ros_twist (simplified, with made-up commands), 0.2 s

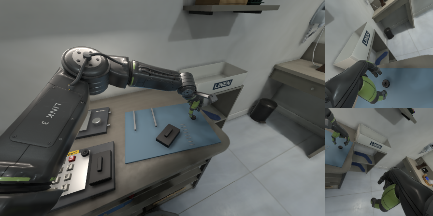R 352 -385 235, -1 0 -100, 100 0 -1, 28, tips 15 17 124, 15 77 125, 6 43 74, -10 40 66, -21 39 60. L 571 -68 61, -1 0 -100, -86 51 1, 47, tips 15 -16 124, 24 -78 126, 7 -78 125, -10 -41 66, -21 -39 60. Base. Head 10 41. Camera 105 12 468, 75 14 -65, 18 -98 0

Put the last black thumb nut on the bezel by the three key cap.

right_twist: {linear: {x: 0.000, y: 0.002, z: 0.001}, angular: {x: 0.00, y: 0.00, z: 0.00}}
right_gripper: {position: 0.028}
right_thumb: {thumb_x: 0.000, thumb_y: 0.000, thumb_z: 0.000}
right_index: {index_x: 0.000, index_y: 0.000, index_z: 0.000}
right_middle: {middle_x: 0.000, middle_y: 0.000, middle_z: 0.000}
right_ring: {ring_x: 0.000, ring_y: 0.000, ring_z: 0.000}
right_little: {little_x: 0.000, little_y: 0.000, little_z: 0.000}
left_twist: {linear: {x: 0.002, y: -0.016, z: -0.055}, angular: {x: 0.02, y: -0.02, z: 0.04}}
left_gripper: {position: 0.047}
left_thumb: {thumb_x: 0.000, thumb_y: 0.000, thumb_z: 0.000}
left_index: {index_x: 0.000, index_y: 0.000, index_z: 0.000}
left_middle: {middle_x: 0.000, middle_y: 0.000, middle_z: 0.000}
left_ring: {ring_x: 0.000, ring_y: 0.000, ring_z: 0.000}
left_little: {little_x: 0.000, little_y: 0.000, little_z: 0.000}
cmd_vel: {linear: {x: 0.000, y: 0.000}, angular: {z: 0.00}}
head: {pan: 0.00, tilt: 0.00}
